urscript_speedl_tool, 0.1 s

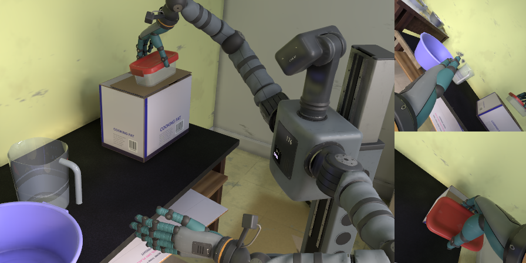R -117 442 1315, 11 99 3, -81 7 59, 96, tips 14 -11 123, 21 102 125, 4 100 126, -12 100 121, -28 97 106. L -2 592 752, -30 0 95, 95 -1 30, 29, tips 55 -104 74, 26 -143 97, 5 -154 102, -18 -145 97, -40 -123 85. Camera 812, 3 46 88, 100 -6 0

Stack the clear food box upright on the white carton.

speedl(in_tool([-0.196, 0.135, 0.032, -0.14, 0.19, -0.17]), a=5) # right
rq_move(37) # right
set_thumb([0.000, 0.000, 0.000]) # right
set_index([0.000, 0.000, 0.000]) # right
set_middle([0.000, 0.000, 0.000]) # right
set_ring([0.000, 0.000, 0.000]) # right
set_little([0.000, 0.000, 0.000]) # right
speedl(in_tool([0.000, 0.000, 0.000, 0.00, 0.00, 0.00]), a=5) # left
rq_move(178) # left
set_thumb([0.000, 0.000, 0.000]) # left
set_index([0.000, 0.000, 0.000]) # left
set_middle([0.000, 0.000, 0.000]) # left
set_ring([0.000, 0.000, 0.000]) # left
set_little([0.000, 0.000, 0.000]) # left
